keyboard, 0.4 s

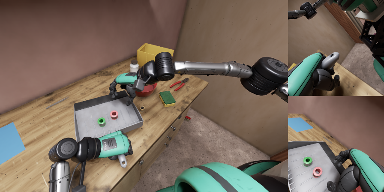R -65 366 350, -21 98 -4, -85 -16 51, 49, tips 15 15 124, 24 79 125, 6 79 125, -10 40 61, -22 40 55. L -31 490 187, 26 95 18, -89 31 -32, 0, tips 14 -43 119, 21 -42 64, 5 -40 64, -9 -32 64, -18 -30 61. Camera 539, 5 70 71, 100 -6 0

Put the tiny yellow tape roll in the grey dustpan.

R> d62 f13 w62 e9 l5 ring 0 0 3 little 1 0 3
